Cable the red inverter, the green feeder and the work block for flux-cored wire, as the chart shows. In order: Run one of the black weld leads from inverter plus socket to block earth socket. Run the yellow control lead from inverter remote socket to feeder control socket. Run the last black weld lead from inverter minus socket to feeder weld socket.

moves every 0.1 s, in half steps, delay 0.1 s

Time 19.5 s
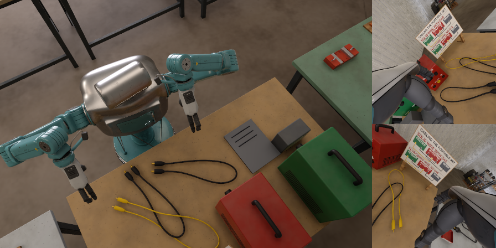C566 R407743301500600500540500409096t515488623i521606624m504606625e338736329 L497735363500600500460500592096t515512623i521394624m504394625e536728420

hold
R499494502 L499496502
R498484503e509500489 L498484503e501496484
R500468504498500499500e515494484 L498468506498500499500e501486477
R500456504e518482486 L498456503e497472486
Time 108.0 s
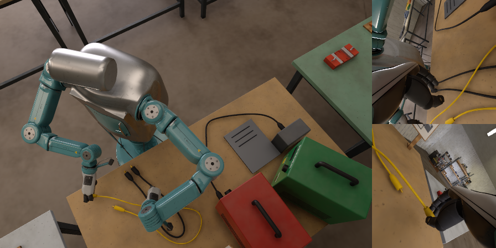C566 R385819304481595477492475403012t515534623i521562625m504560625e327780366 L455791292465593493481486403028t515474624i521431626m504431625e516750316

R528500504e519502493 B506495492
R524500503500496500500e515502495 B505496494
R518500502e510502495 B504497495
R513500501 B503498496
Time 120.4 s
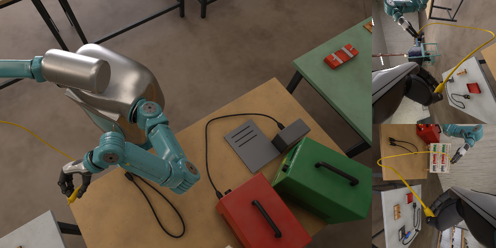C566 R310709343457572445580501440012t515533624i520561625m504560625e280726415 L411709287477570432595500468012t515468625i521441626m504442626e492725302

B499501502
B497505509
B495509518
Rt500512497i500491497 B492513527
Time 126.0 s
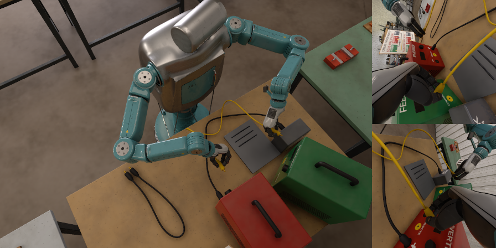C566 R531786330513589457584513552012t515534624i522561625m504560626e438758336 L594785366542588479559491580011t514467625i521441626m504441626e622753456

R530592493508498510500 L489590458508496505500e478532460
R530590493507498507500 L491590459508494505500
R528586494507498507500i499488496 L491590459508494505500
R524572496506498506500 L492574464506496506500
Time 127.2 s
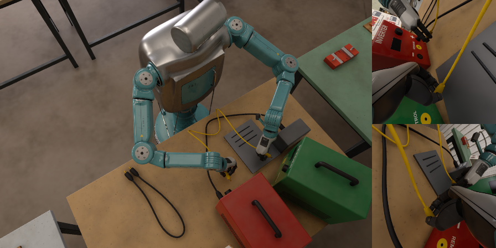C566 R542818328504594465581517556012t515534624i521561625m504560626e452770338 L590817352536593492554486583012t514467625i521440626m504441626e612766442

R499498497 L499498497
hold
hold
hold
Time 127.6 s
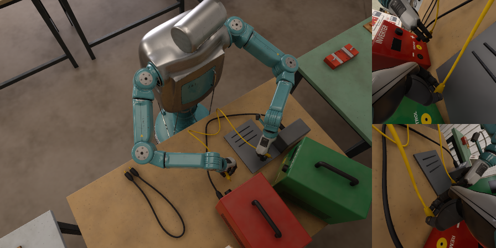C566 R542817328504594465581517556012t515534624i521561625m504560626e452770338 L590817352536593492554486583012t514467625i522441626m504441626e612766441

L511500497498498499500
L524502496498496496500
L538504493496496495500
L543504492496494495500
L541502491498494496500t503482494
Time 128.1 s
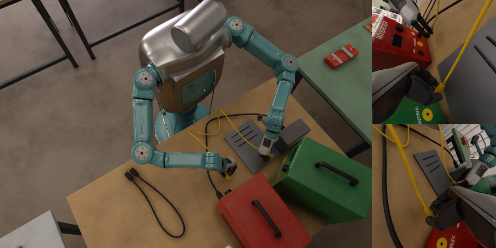C566 R542817328504594465581517556012t515534624i521561625m504560626e452770338 L595818351539592491552486584012t514467625i522441626m504441626e612766442

L535500489498496496500
L529500488
L521500489
L514500490
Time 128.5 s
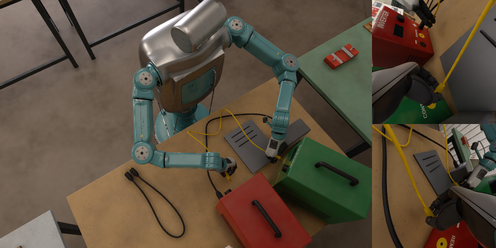C566 R542817328504594465581517556012t515534624i521561625m504560626e452770338 L603818349541591491549486586012t515467625i522440626m504441626e612766442

L510500492
hold
L506500499t502481494i499512496
Lt502479493i499513495m500508497
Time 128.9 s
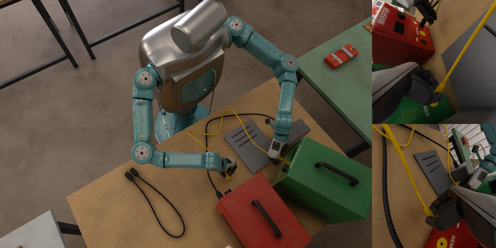C566 R541817328504594465581517556012t515534624i521561625m504560626e451770338 L604818347541591491550486586012t515467625i522440626m504441626e612766441

R500500500 Lt502477491i499515494m500509496
Lt502476491
Li498515494
hold
Lt504467486i498521491m501512495
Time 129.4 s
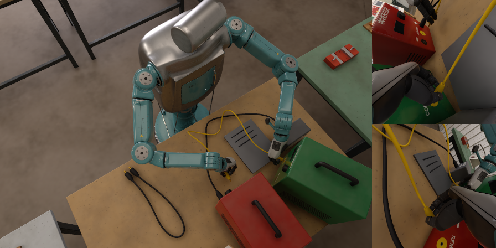C566 R541817328504594465581517556012t515534624i521561625m504560626e451770338 L604818347541591491550486586011t516467625i522441626m504441626e612766441

L504500500t504463482i498524489m501514493
Ri499492498m500495498 L507500500
L509500496i495524489
L513500494
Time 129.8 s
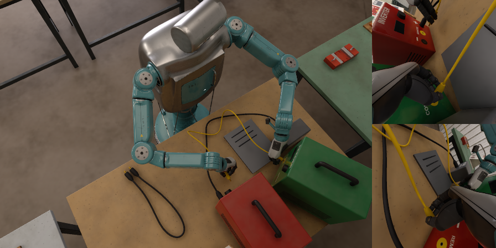C566 R541817328504594465581517556012t515534624i521561625m504560626e451770338 L605818347541591491549486586010t516467625i524441626m504442626e612766441

L518500495
L518500497
L521500497
L525500494
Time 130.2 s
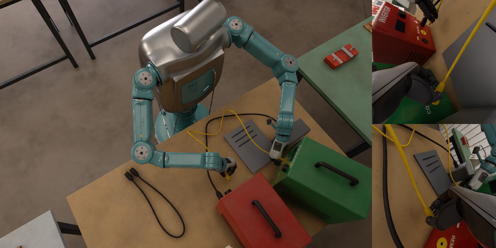C566 R541817328504594465581517556012t515534623i521562625m504560626e451770338 L606817346540591491550486586010t516466625i523440626m504442626e611765440

L529500495
L529500495
hold
L523500498
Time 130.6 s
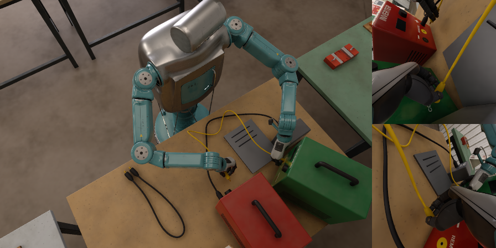C566 R541817328504594465581517556012t515534623i521562625m504560626e451770338 L607817346540591491550486585010t517466624i523440626m504442626e611765440

hold
hold
hold
L514500500
L506502502
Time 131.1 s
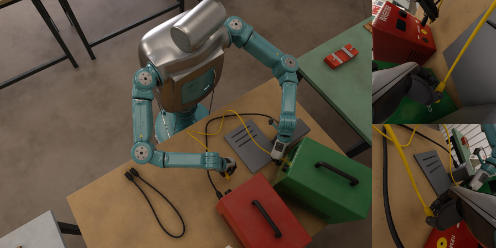C566 R541817328504594465581517556012t515534623i521562625m504560626e451770338 L607817346540591491551486585010t517466624i523440626m504442626e611765440

L501502503
L495502504
L495502504
Lt504466485i497523490
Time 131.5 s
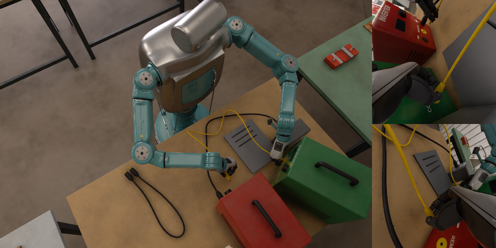C566 R542817327504594465581517556012t515534623i521562625m504560626e452770338 L607818346541591491549486586010t515466624i523441626m504441626e612765441

L496502502t505465483i497523489
Lt506464482i497524488
hold
R499500494498500499500 L497500501t503480493i498512495m500507497
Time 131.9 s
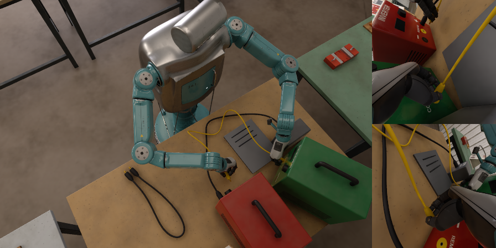C566 R542817328504594465581517556012t515534623i521562625m504560626e452770338 L607818346541591491549486586010t515466625i523441626m504441626e612766441

R501500484497500498500 L500500500t499500500i499500500m500501500
R499502471495498497500 L501498498t500501500i499499500m500499500
R501502461493496496500 Lt500501500i500498500m500499500
R503502457493498496500t502511497m500494497 Lt500501500i500498500m500498500
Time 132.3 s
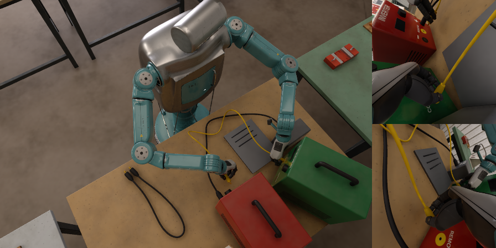C566 R542818323506593463581517556012t515534623i521562625m504560626e451770338 L607817346541591491549486586015t515469625i523439626m504440626e611765440

R507500462495498497500 Lt500502500i500497500m500497500
R509500470 Lt500507499i499493500m500492499
R509500478e517490496 Lt500508499i499493499m500492499
R511500483 L497494501t500505499
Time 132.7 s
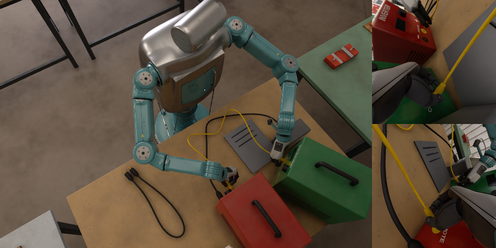C566 R543818316508591460580517557012t516533624i521561625m504559625e453770338 L607817346541591491549486586024t515473625i522434626m504434626e611765440

R509500486 L492482502e504484500
R505500492 L485466505
Rt501513495 L480452506i499500500
Rt501515495i500491497 L478452505
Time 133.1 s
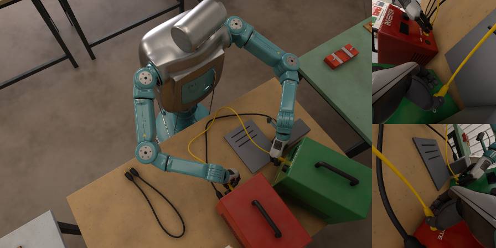C566 R545818314508592461580517557012t516533624i521561625m504559625e456769338 L605812347541591491549486586031t515476624i522430625m504430625e612763440

Rt501517494i500489496m500494497 L482460503t500500501
Rt501518494 L487474501
Ri499488496m500493497
Lt500499500
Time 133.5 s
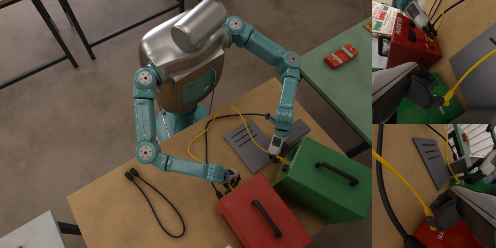C566 R545818314508591460580517557011t516533624i522561625m504559625e456769338 L601805347541591491549486586031t515476625i521431625m504430625e613759440

hold
L500500500
hold
hold
